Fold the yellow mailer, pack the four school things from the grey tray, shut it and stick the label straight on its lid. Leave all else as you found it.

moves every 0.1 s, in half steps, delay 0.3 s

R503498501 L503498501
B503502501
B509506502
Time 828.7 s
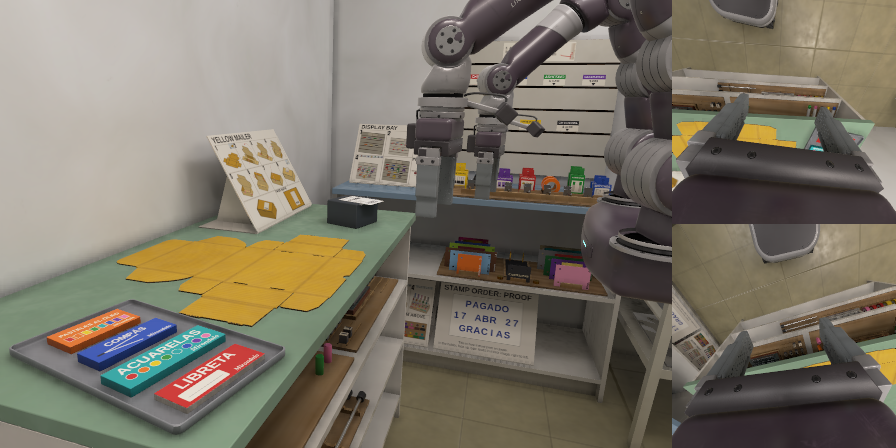C514 R581545502501600500457500410094e636446502 L538536424501600500457500410094e598445418

B519512504
R495502498 B528518507
B536523509
B543528511
B548531512
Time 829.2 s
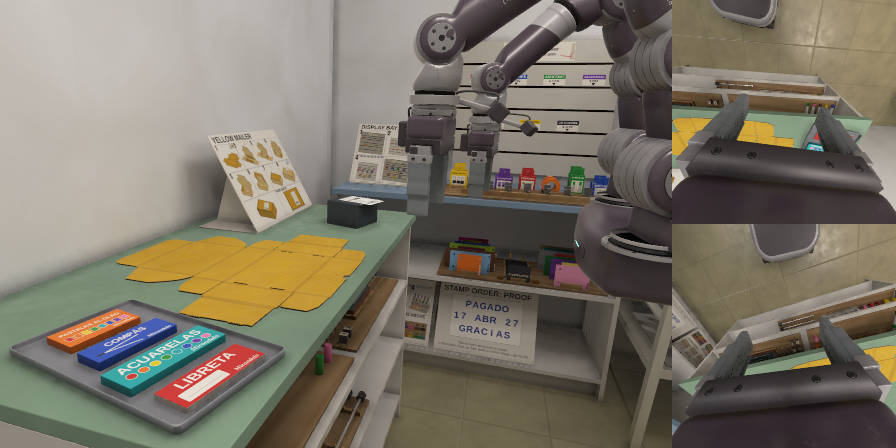C514 R572544500500600500459500409094e627446500 L531535421500600500458500409094e589445416

B552533512
B555536513
B556537514
B553535513
B552534513
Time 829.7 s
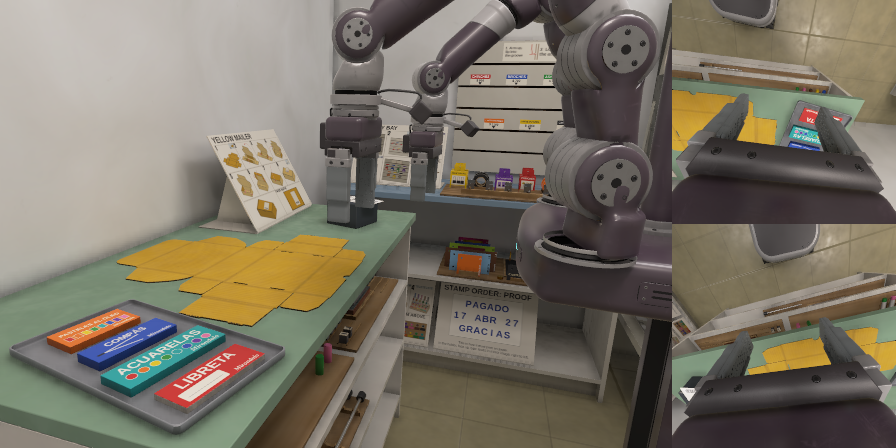C514 R538545491500600500463500407094e593446494 L500535411500600500462500407094e559445409

B548531512
B541526510
B534522508
B526516506
B517511504
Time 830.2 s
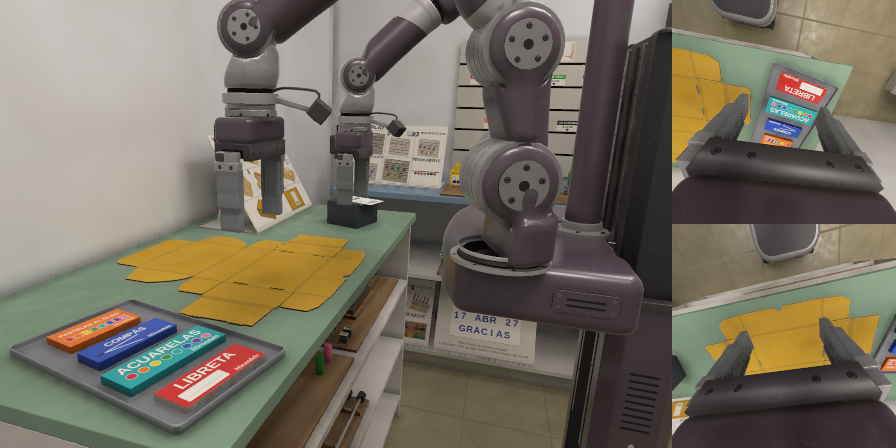C514 R506545481501600500467501406094e565446488 L472536399501600500466500406094e534445401

B508505502
hold
hold
hold
hold
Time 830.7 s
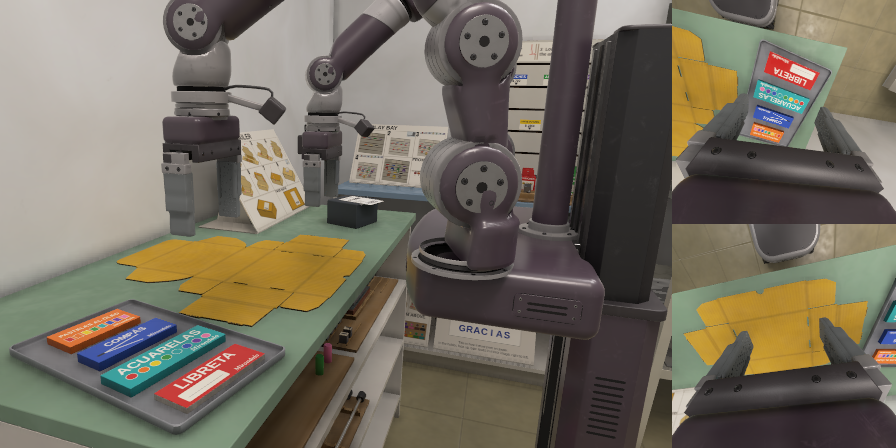C514 R494545477501600500468501405094e550446484 L461536395501600500468500405094e521445397

R512522545500500500483 L514530535500500500483
R528544590500500500466 L533558571500500500465
R536552606 L541566585
R536552606501500502481 L539566586501500502483
R534552605 L537568582
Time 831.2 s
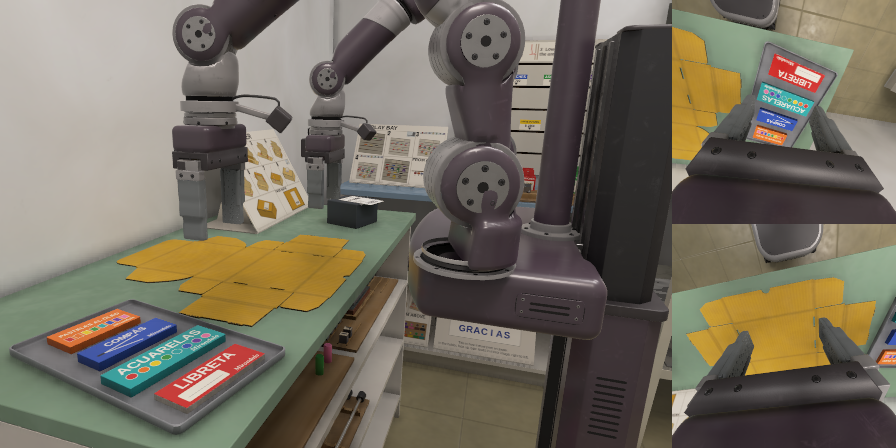C514 R496548484501600500468500405077e549446485 L463540400501600500468500405063e521445398

R535552604504500500483 L538568579502500499482
R534552605 L539568581
R534552607503500501483 L540568583503500501485
R536552606 L539568581
R534554601 L538568578504500500492
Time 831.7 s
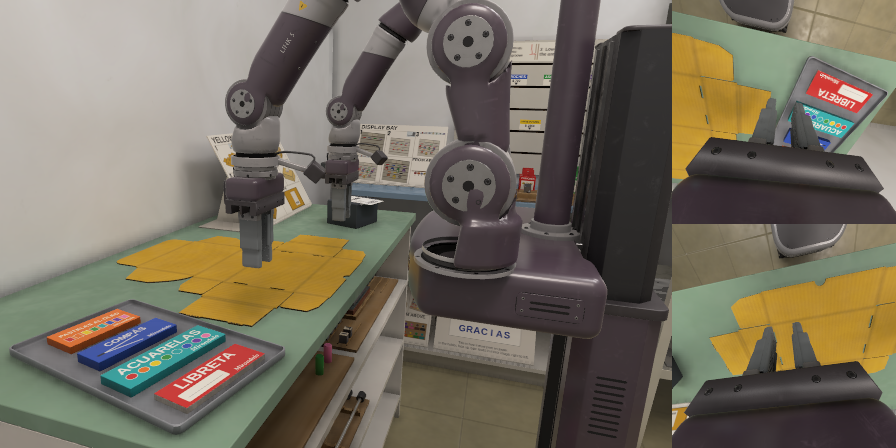C514 R505564516500600499469499405026e543451500 L474561425501600499468499405024e514450409

R525560574504500499500 L529572555
R517564547504500499493 L518570534
R510550526 L511554517502500499500
R508530514 L507532508
R507514506 L507514501
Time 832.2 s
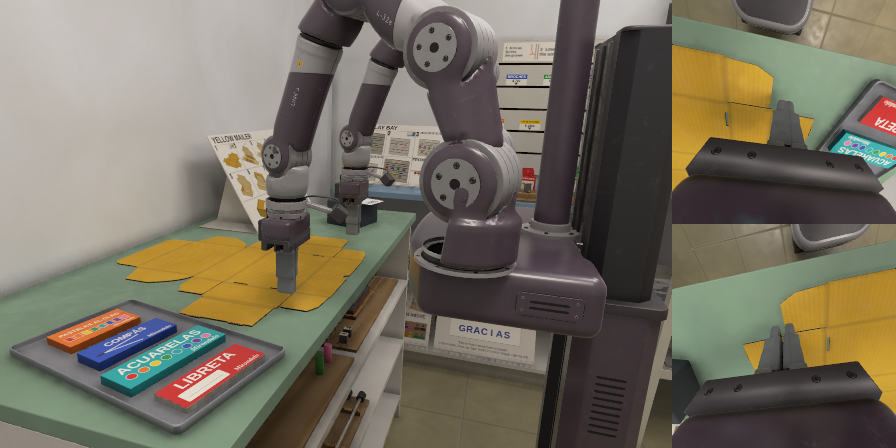C514 R512581538500600499469499405000e537461517 L481581442500600499468499405000e505461424

R503502501
hold
hold
hold
hold
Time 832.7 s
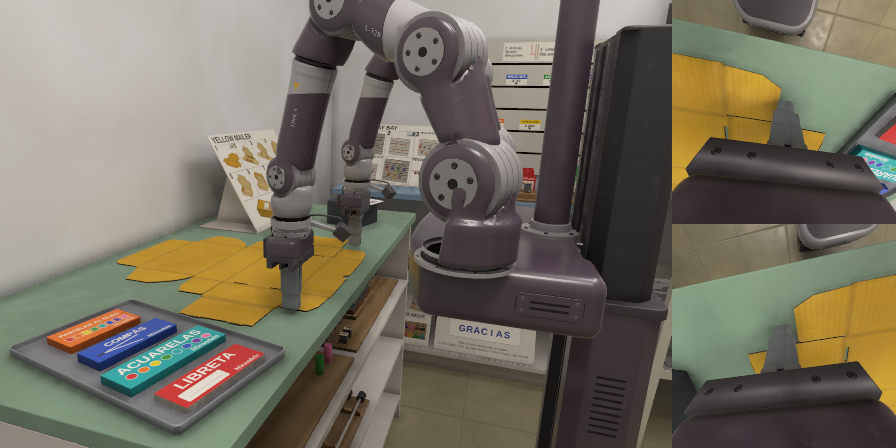C514 R513585540500600500469500405000e535464520 L482585444500600500468500405000e504464427

L501498497
R501496497
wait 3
R500508496 L497508497
R497518493 L493516494
R498522494 L495520493
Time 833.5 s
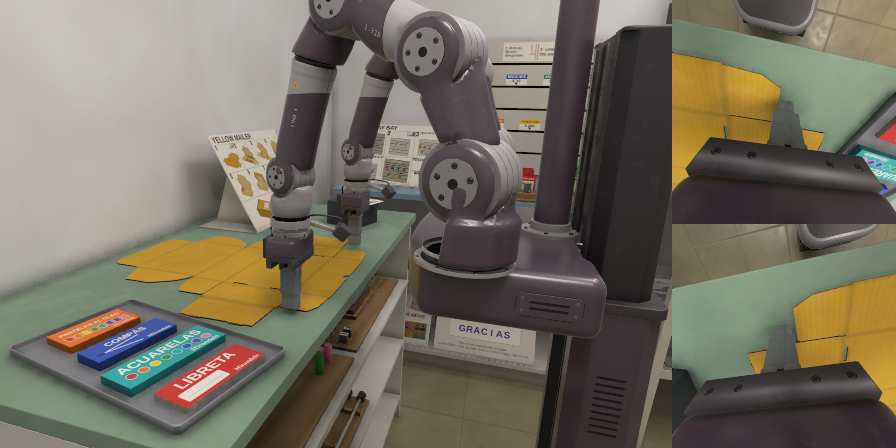C514 R513585540500600500469500405000e535464520 L482585444500600500468500405000e503464427

R501518497 L499518496
R501510497 L501516497
hold
hold
R500506494 L503510503
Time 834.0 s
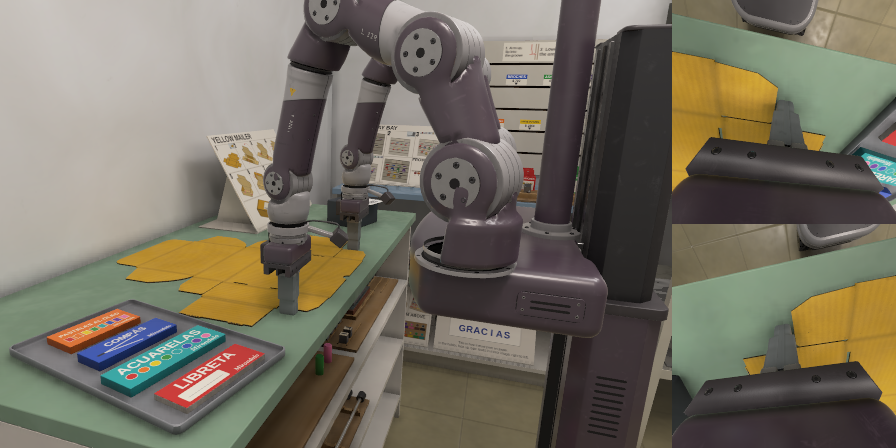C514 R512588540500600500469500405000e533467521 L481587443500600500468500405000e501466427

R499504487 L505504507
R498504484 L505502513
R497502482 L506500515
R497494486 L506494510
R498484486 L504482511
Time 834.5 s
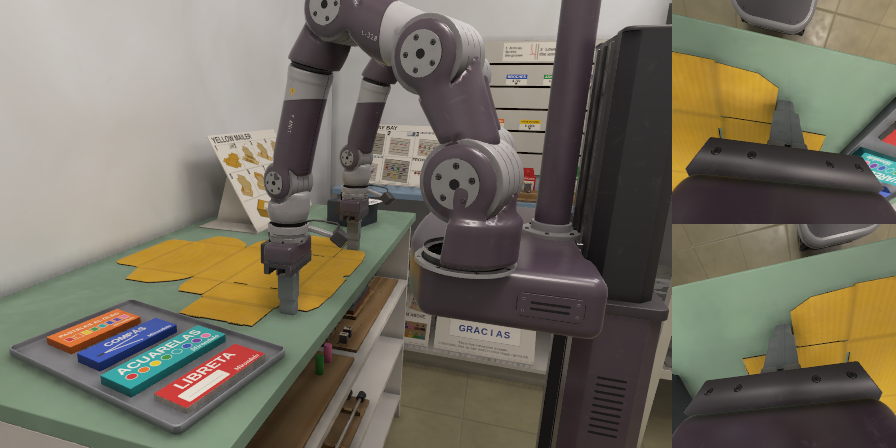C514 R512588539500600500469500405000e533467521 L481587443500600499468500405000e502466428

R500470483 L503468514
R500464478 L507462517
R497460475 L508460520
R497466475 L506464521
R504490500 L499486496
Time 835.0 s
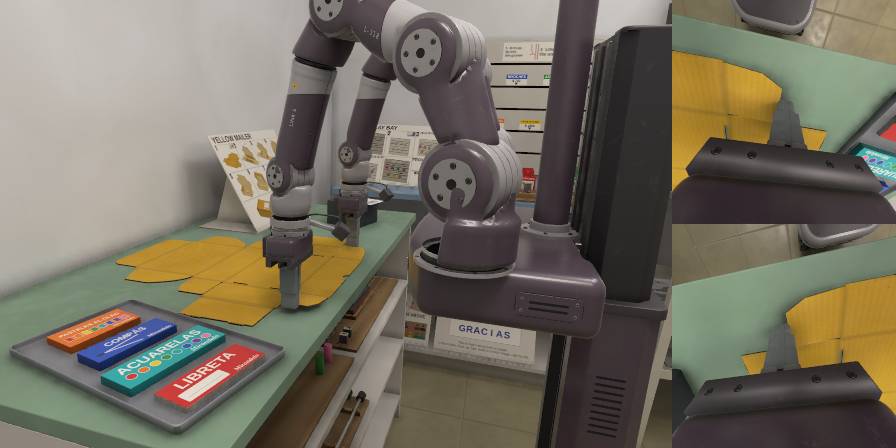C514 R511584538500600502469502405000e535462517 L482583445500600498468498405000e505462427

R514518529 L488514470
R512540534 L488538466
R507550519 L494550479
R500534494 L503536503
R494506474 L512508523
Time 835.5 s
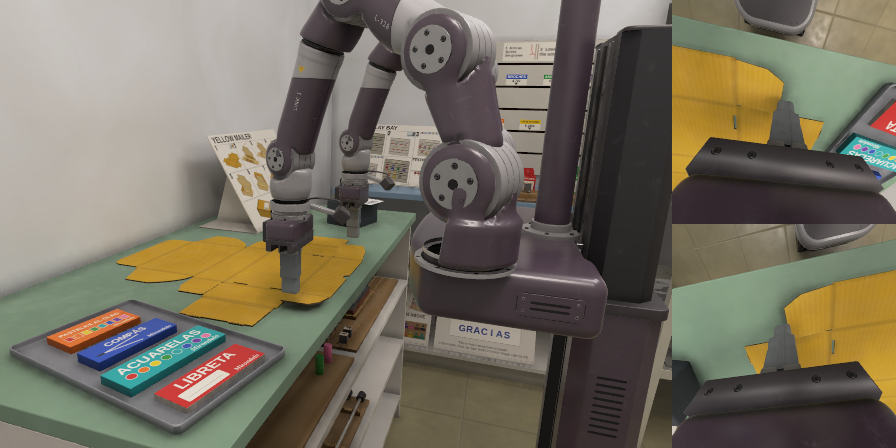C514 R512581540500600500469500405000e536463519 L481580443500600500468500405000e504462425

R495476472 L513476523
R496456478 L509456516
R494450470 L510450524
R489454461 L512454536
R487470456 L515470543
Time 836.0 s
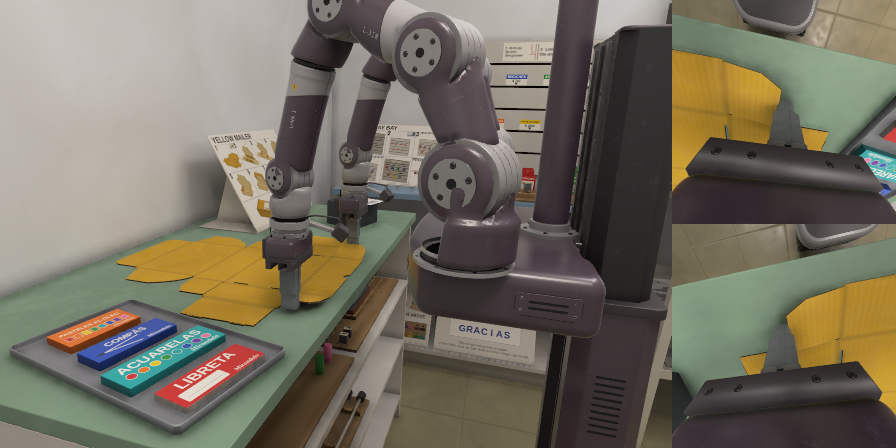C514 R512585538500600500469500405000e534464518 L482584445500600499468500405000e504464427

R484486450 L515486548
R484502448 L516502552
R483508447 L516508552
R484512448 L519512548
R484516450 L519516546
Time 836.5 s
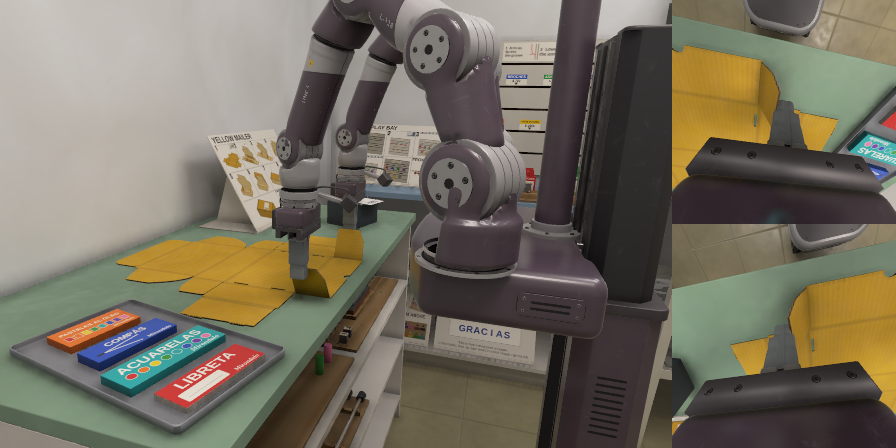C514 R508576526500600501469501405000e537457508 L485575456500600499468499405000e511460430

R486530454 L516530541
R489542461 L514542535
R494538474 L509538522
R497526486 L506526510
R500512494 L503512503
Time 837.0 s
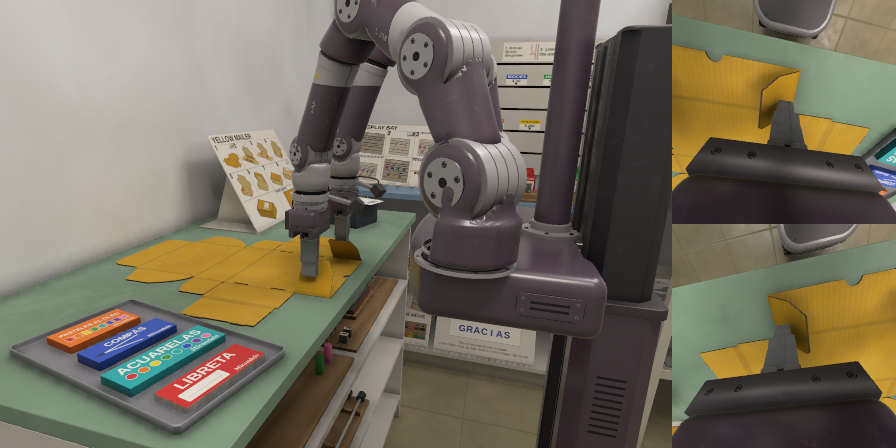C514 R504581514500600501469501405000e532460503 L489580468500600499468499405000e512464438

hold
hold
R501450497 L502450499
R495400504 L494400496
R474402532 L460402486500498500500
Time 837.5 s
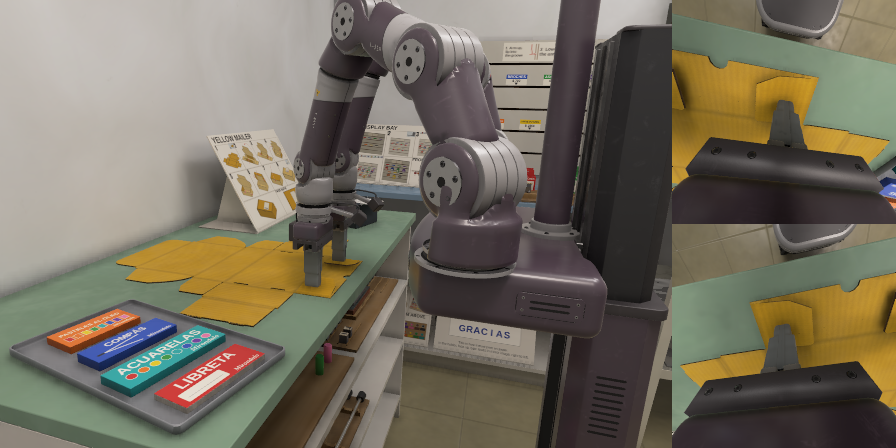C514 R503586511500600500469500405000e527464502 L490585471500600500468500405000e511469442

R447434562 L418434479500498500500
R423470583 L390470478
R414492593 L376492475
R417512594 L377512472
R421524592 L380526471
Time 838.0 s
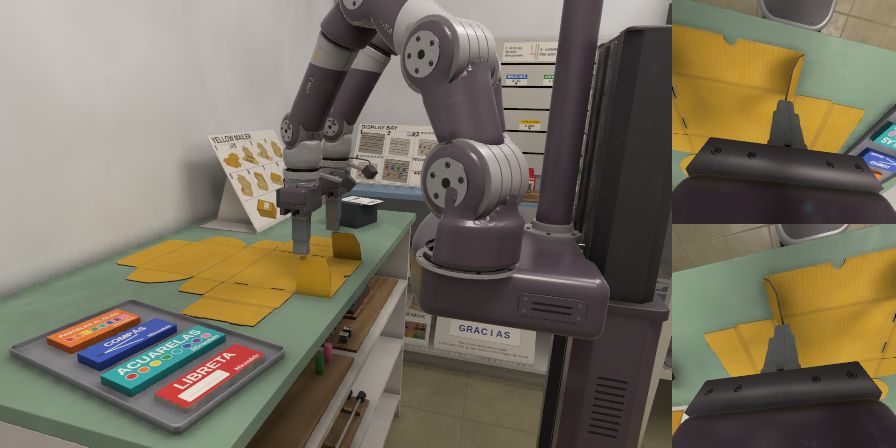C514 R497568518500600500469500405000e536455502 L482567469500600501469501405000e512460433

R423532592 L382534470
R426538588 L387538472
R443552568 L413552477
R465562542 L448562482
R481548523 L471550488
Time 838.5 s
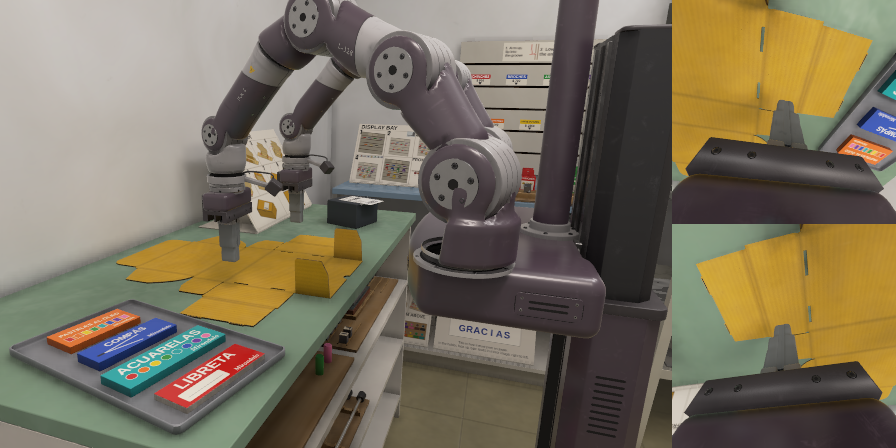C514 R472574545501600499469499405000e517475519 L446573462501600500469501405000e489475431

R493530514 L484530491
R499512507 L491512495
hold
hold
hold
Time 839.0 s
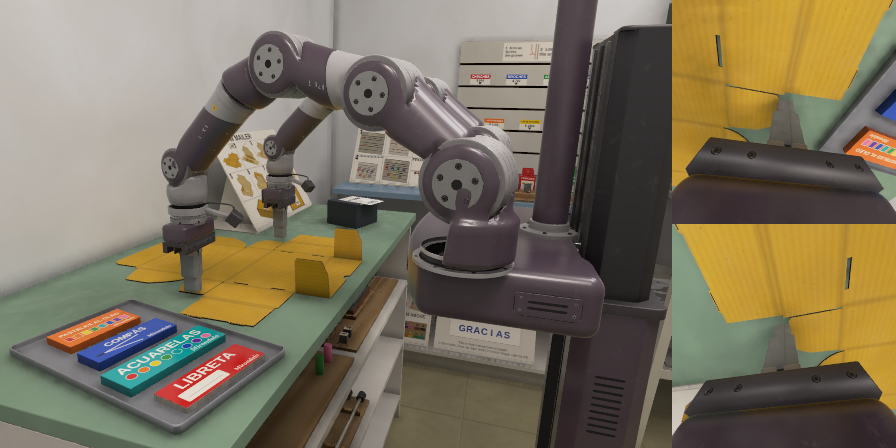C514 R464586554501600500469500405000e512487524 L434585459501600500469500405000e481486431

R501504502 L499506496
R501512502 L499514496
R499512496 L500514500
R498508490 L505510507
R499502487 L506504510
R499500487 L507504512
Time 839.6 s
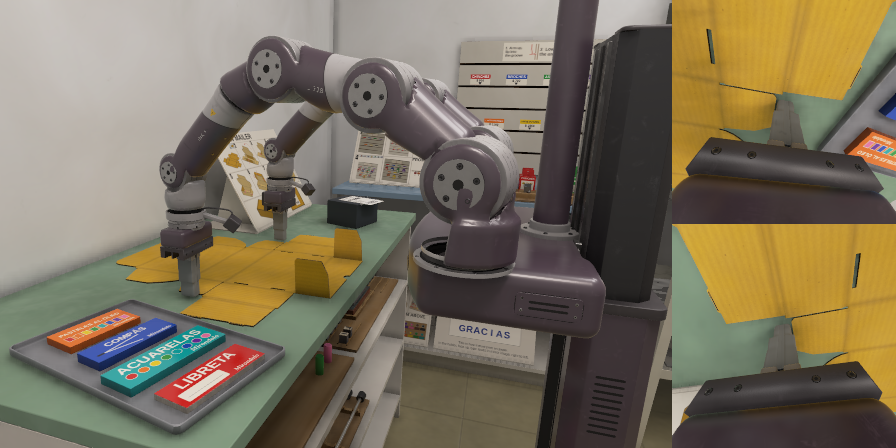C514 R464588555500600500469500405000e511489525 L433587459500600500469500405000e481487432

R497492488 L506496510
R497482488498498501500 L506484510
R498470486 L505470513
R498462479 L507462517
R494458474 L511458522
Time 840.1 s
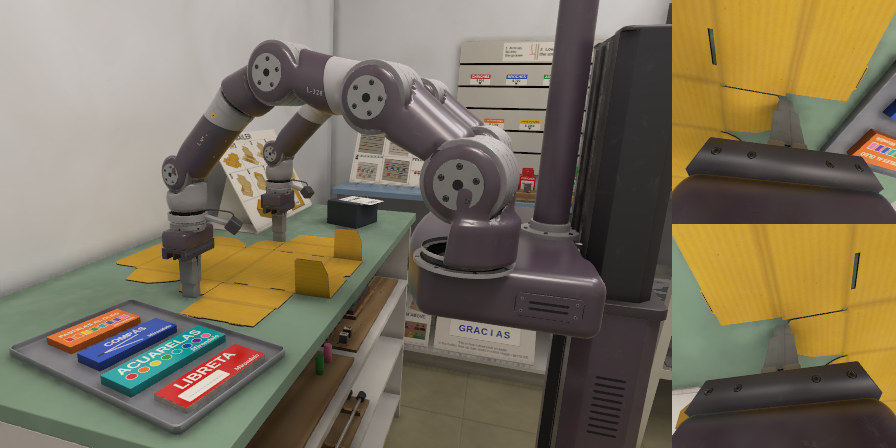C514 R464588554500600501468501405000e511488524 L434587459500600499469499405000e481488432

R495466476 L508464520
R503490503 L500490496
R512516530 L492516469
R512538534 L490538465
R507550519 L496548478
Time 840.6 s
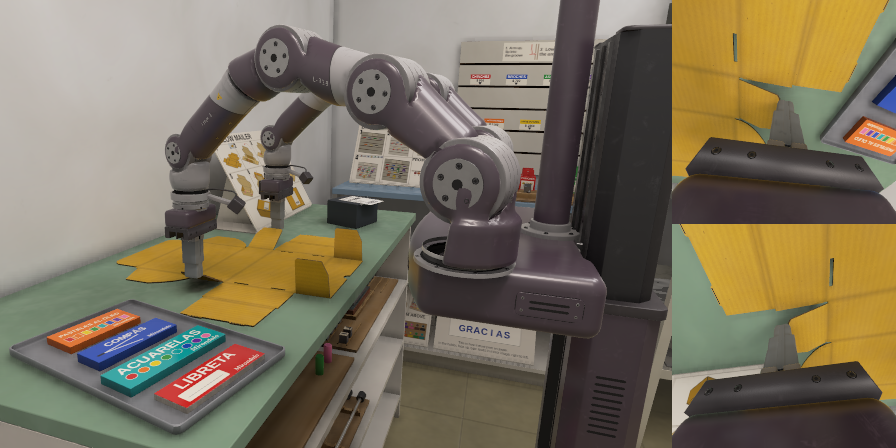C514 R463578551500600501469501405000e513483522 L434577462500600499469499405000e484483432

R501534493 L503534503
R493506473 L509506522
R493476473 L512476523
R496454478 L509456518
R494450470 L510450526
